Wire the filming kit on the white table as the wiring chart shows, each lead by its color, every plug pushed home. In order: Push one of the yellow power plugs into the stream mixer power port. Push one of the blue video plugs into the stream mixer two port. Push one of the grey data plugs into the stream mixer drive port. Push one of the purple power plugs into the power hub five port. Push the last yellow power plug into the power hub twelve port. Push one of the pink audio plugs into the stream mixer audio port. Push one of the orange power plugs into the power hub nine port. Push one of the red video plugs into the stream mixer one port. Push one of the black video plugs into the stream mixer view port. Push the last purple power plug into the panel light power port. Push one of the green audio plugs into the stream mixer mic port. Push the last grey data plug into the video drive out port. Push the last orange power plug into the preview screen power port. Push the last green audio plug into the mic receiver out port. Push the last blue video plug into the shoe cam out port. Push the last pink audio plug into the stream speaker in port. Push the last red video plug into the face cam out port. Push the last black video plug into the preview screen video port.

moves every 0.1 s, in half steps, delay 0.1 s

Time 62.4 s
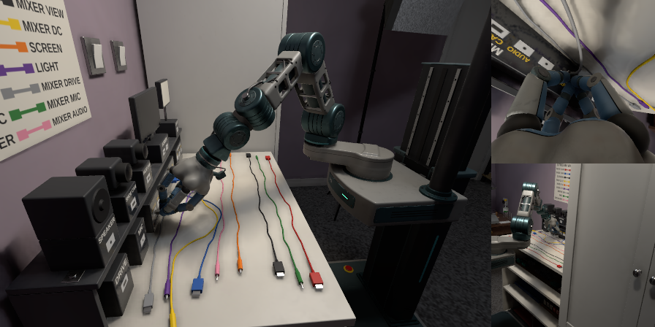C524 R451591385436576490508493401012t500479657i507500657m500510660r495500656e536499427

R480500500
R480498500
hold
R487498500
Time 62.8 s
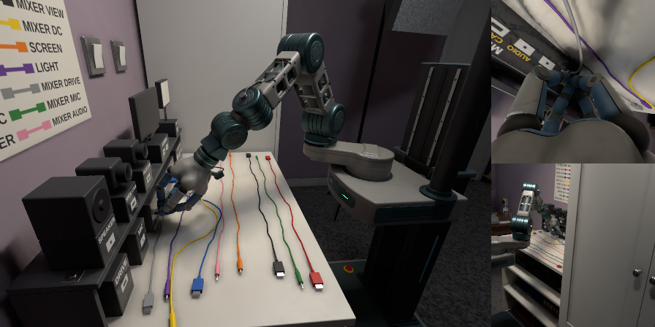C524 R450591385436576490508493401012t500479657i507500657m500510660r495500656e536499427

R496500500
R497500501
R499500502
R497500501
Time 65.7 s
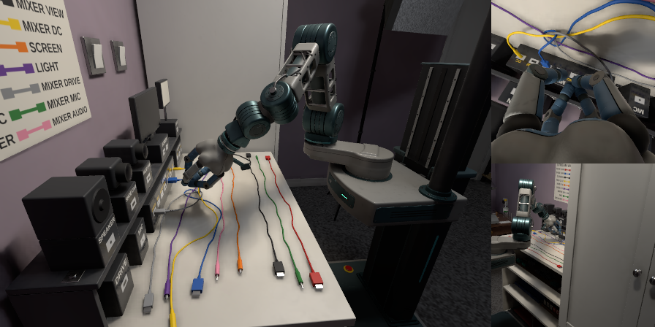C524 R461583410433572519456481412021t500473658i509500656m500514660r492500656e546493432

R503498555493538506500
R502500556494538504500
R502500556494538504500
R502500556494538504500
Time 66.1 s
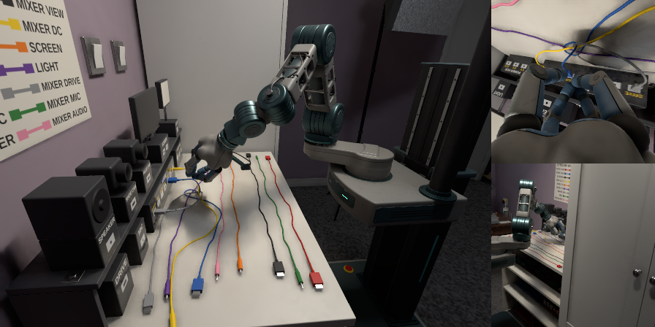C524 R462582422438571533434475429021t500473658i509500656m500514660r492500656e545494432

R504498557494538504500
R504498557494538504500
R503498555494536504500
R500498555493536506500
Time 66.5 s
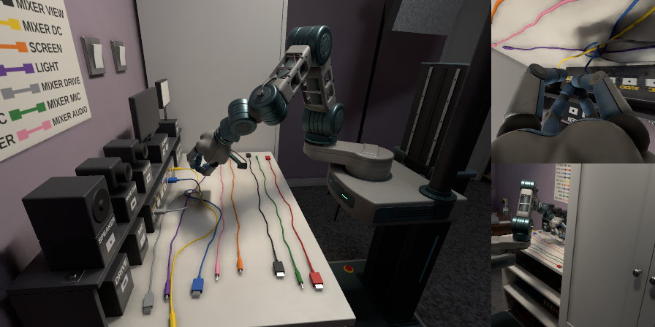C524 R463582435447571546418470451021t500473658i509500656m500514660r492500656e543494432

R502500556493538506500
R501500558494538504500
R502498556494538504500
R502498556494536504500e482514516
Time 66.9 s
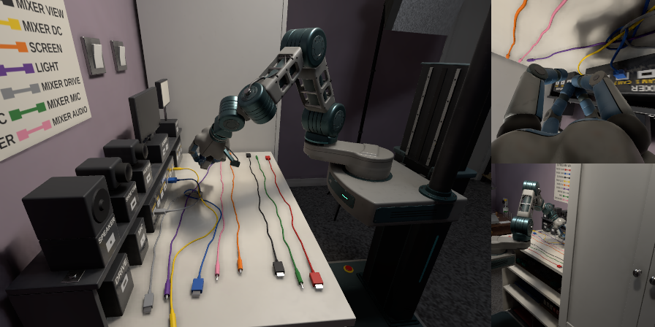C524 R464582447458572555409465477021t500473658i509500656m500514660r492500656e539495434

R502498556494536504500
R503500559494538504500
R501500558494538504500
R502498556493536506500
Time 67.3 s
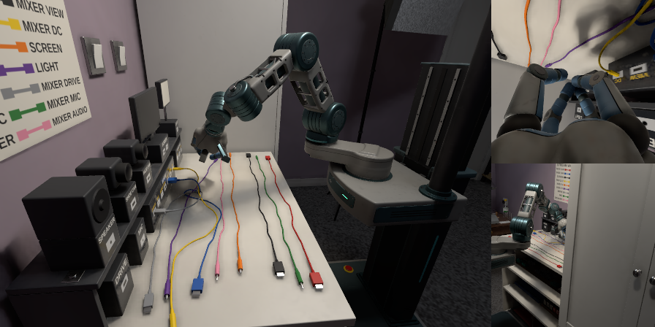C524 R465582460472574561408462505021t500473658i509500656m500514660r492500656e535498437

R501496558493536506500
R501498558494538504500
R501500558494538504500
R501498558494536504500
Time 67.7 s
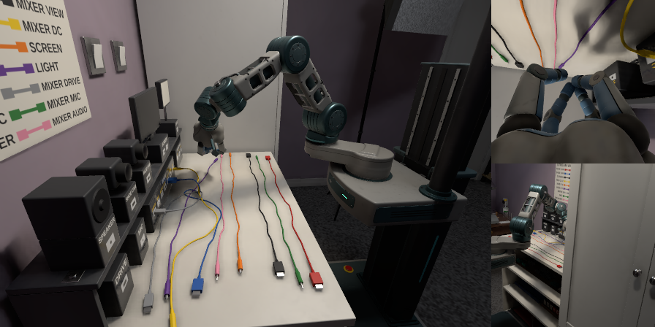C524 R465582472487577563414460532021t500473658i509500656m500514660r492500656e530500441

R503498559493536506500
R501498558493538506500
R501498558494538504500
R501500558494536504500
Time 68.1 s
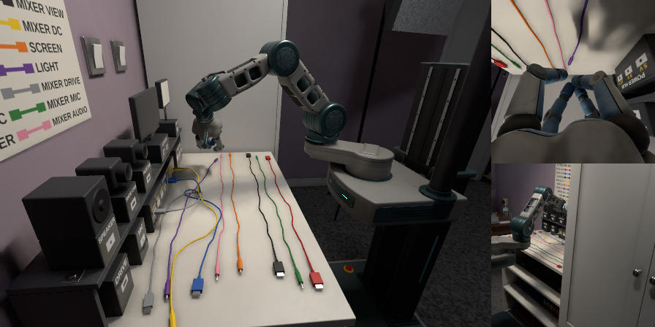C524 R466581484502580560428459556021t500473658i509500656m500514660r492500656e524502446

R504502557494536504500
R505520555496530505500
R504536548496524503500
R503528530
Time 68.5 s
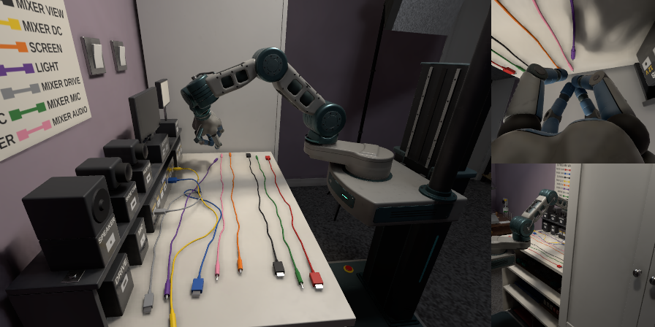C524 R467584496514582555445460573021t500473658i509500656m500514660r492500656e518506452

R501510512499504502500
R500500500
hold
hold
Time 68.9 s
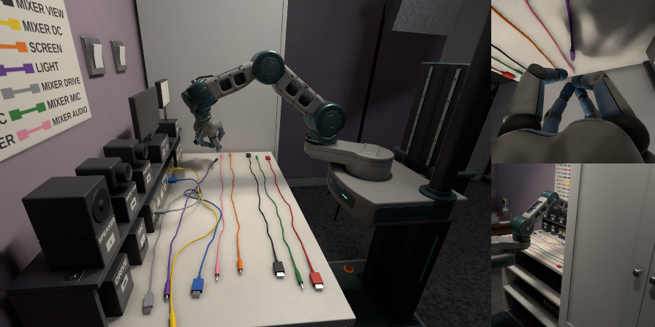C524 R468587499515583554448460576021t500473658i509500656m500514660r492500656e516508455

Rt500511500i507500502m500503499r492500502
hold
Ri506500501m500502498
hold
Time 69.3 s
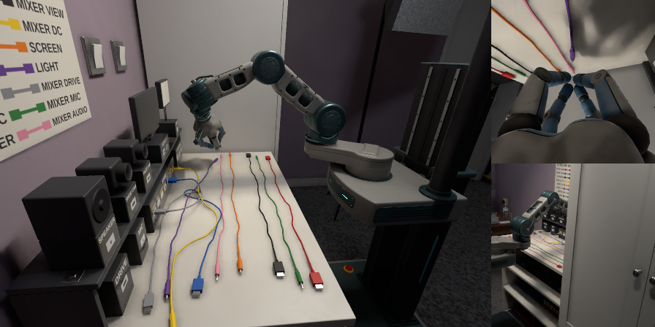C524 R468587499515583554448460576014t500483658i514500658m500516659r486500657e516508455

Rm500500499
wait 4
R503538499500498500500
R503572499500496500500e502524514
R504564502500496500500
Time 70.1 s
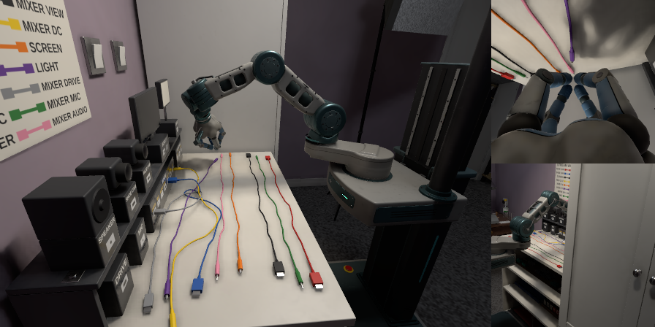C524 R468589498515583554447460575012t500484658i516500657m500516658r484500658e516509455

R502538501
R501522498
R500520500
hold
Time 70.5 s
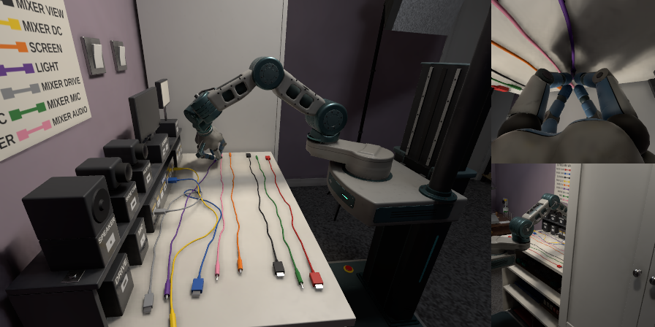C524 R468599498514583555446460574012t500484658i516500657m500516658r484500658e516513457

R500504500
hold
hold
Ri500500501
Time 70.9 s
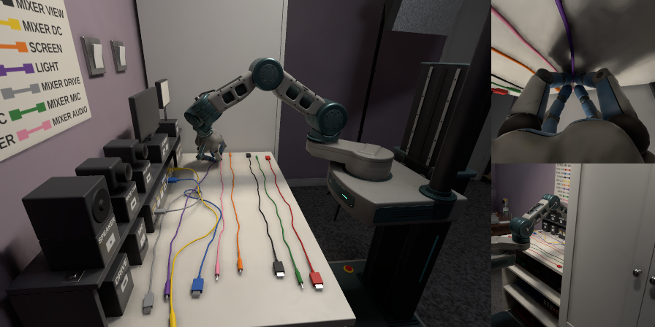C524 R468601499514583554446460574012t500484658i516500657m500516658r484500658e516513457

Rt500505500i495500500m500495500r506500500
hold
Rt500506500i494500500m500494500r506500500
Rt500507499i493500499m500494499r506500499
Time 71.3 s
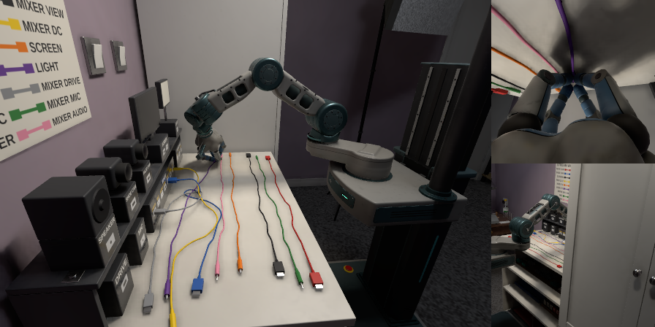C524 R468601498514583554446460574007t500486658i514500658m500513658r488500658e516513457

Rt500508499i492500499m500493499r506500499
Rt500510495i486500493m500488494r513500493
Rt500525484i465500476m500467477r534500476
Rt500536472i451500455m500453457r549500456
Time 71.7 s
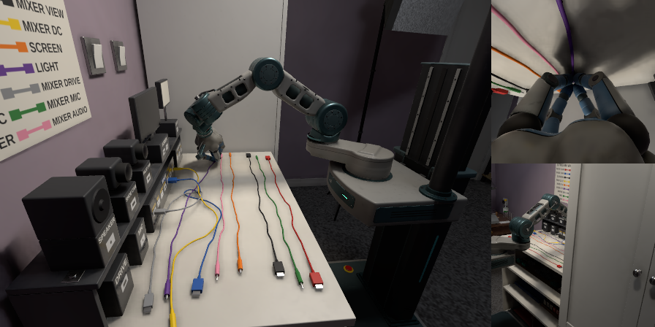C524 R468601498514583554446460574003t500489660i513500660m500510659r489500659e516513457

Rt500540468i448500448m500450450r551500449
Ri448500448
R501498503
R501490503
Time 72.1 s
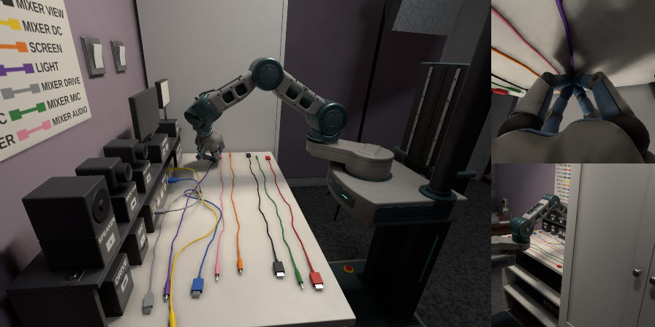C524 R468601498514583554446460574000t500489659i512500659m500508658r492500658e516513457

R500476500t500538471i450500452m500454455r548500453
R501460498t500533476i455500461m500459464r543500462
R501462498t500528481i461500470m500465472r537500471
R500480500t500523486i468500478m500472480r530500479
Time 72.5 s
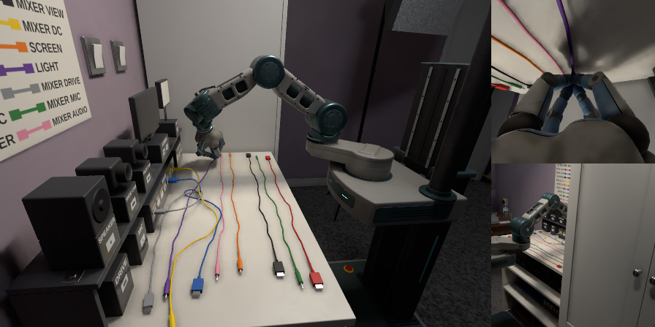C524 R468596499514583554446460574000t500489659i512500659m500508658r492500658e517511457

Rt500522487i469500480m500473482r529500481
hold
hold
R497480496500490500500
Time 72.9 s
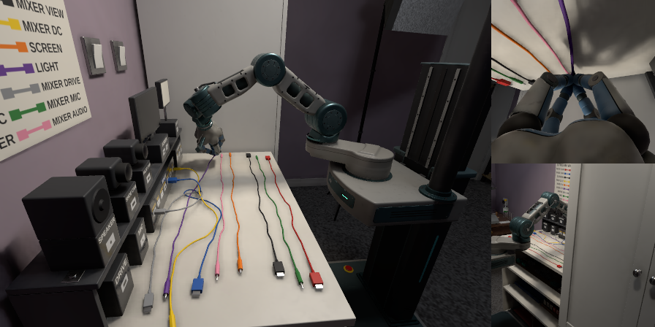C524 R468594499514583554446460574001t500489659i512500659m500509658r491500659e517510457

R494464495500478500500
R493470492500470500500
R492488489499466497500t500524485i467500477m500470478r532500477
R492498489499464497500
